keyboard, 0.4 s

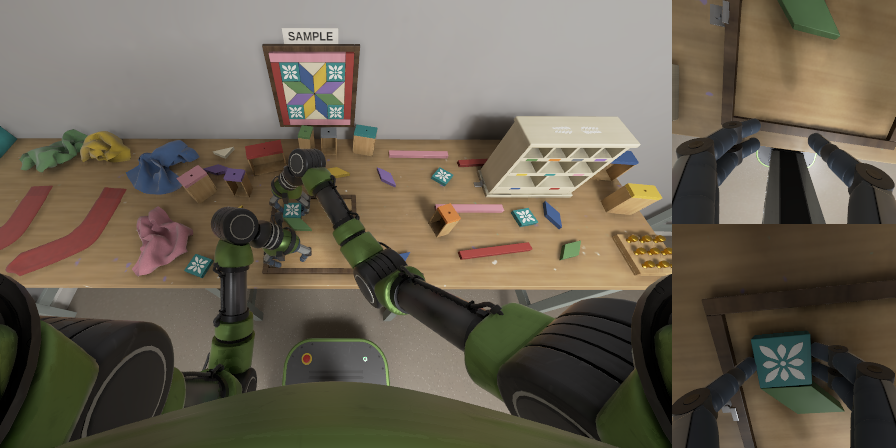R -146 722 472, 0 100 1, 100 0 0, 56, tips 0 -38 145, 12 35 146, -12 36 146. L -129 675 275, 3 100 5, 100 -3 8, 51, tips 0 35 146, 12 -33 147, -12 -33 147. Base. Head 0 60. Camera 747, 0 87 50, 100 0 0

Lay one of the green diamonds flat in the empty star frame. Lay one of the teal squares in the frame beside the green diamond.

R> z13 thumb 0 -7 0 index 0 8 0 middle 0 8 0
